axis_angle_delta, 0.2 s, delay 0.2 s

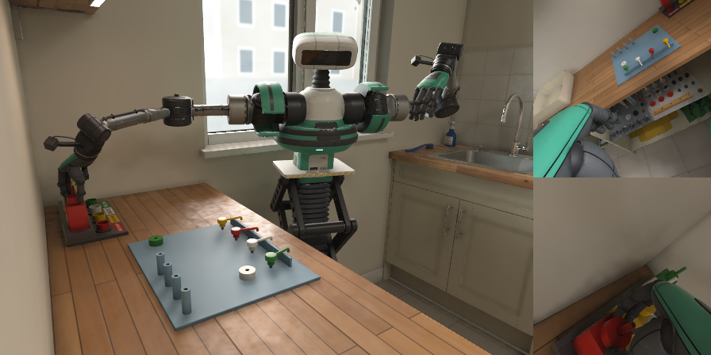R 244 -804 127, 0 -1 -100, -72 -70 0, 32, tips 15 23 124, 24 71 126, 6 70 125, -10 43 56, -22 42 51. L 298 236 337, 0 0 -100, -46 89 0, 96, tips 15 12 123, 21 -106 124, 4 -106 125, -13 -107 122, -28 -104 102. Base. Camera 1295 -510 438, -94 23 -26, 24 97 0

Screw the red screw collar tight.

right position: 0.1 -0.1 0.2; rotation: 0.00 0.00 1.00 20.6; gripper: 3.9; thumb: 0.0 -0.4 0.0; index: 0.0 0.4 0.0; middle: 0.0 0.4 0.0; ring: 0.0 -0.1 0.0; little: 0.1 -0.1 0.1
base: 0.0 0.0 0.0
